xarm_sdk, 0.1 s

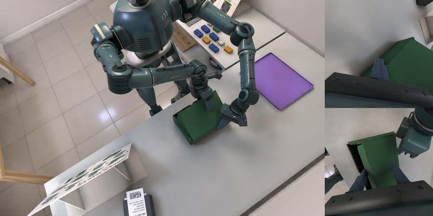R 467 30 948, 29 1 -96, 96 0 29, 66. L 585 43 869, 1 -57 -82, -71 -58 40, 0. Base. Camera 777 -252 1765, -44 12 -89, 51 85 -14
right.set_servo_cartesian([467.1, 29.5, 947.7, 163.2, -0.3, 90.1])
right.set_gripper_position(510)
left.set_servo_cartesian([584.5, 42.7, 869.4, 154.3, -24.2, -39.5])
left.set_gripper_position(0)
base.move(0.0, 0.0, 0.0)

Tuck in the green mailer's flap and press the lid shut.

right.set_servo_cartesian([464.2, 29.5, 924.0, 169.0, -0.2, 90.1])
right.set_gripper_position(506)
left.set_servo_cartesian([582.0, 41.4, 867.5, 154.2, -23.9, -39.8])
base.move(-0.1, 0.1, 0.0)
